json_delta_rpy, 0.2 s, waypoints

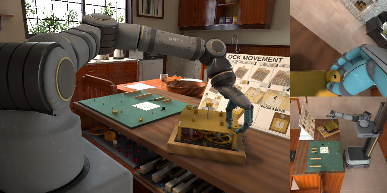R 513 -118 98, 0 2 -100, -24 -97 -2, 16, tips 10 22 104, 20 52 105, 5 51 105. Base. Camera -28 -344 323, 65 71 -26, 74 -67 1

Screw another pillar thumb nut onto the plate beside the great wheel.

{"arm": {"position": {"x": 2.7, "y": 3.0, "z": 14.0}, "rotation": {"roll": 0.5, "pitch": 1.0, "yaw": 14.1}, "grip": 0.27, "thumb": {"thumb_x": -0.1, "thumb_y": -3.3, "thumb_z": 0.0}, "index": {"index_x": -0.1, "index_y": 3.2, "index_z": 0.3}, "middle": {"middle_x": 0.3, "middle_y": 3.2, "middle_z": -0.1}}, "base": {"forward": -0.1, "left": -0.2, "turn_left": 0.0}}
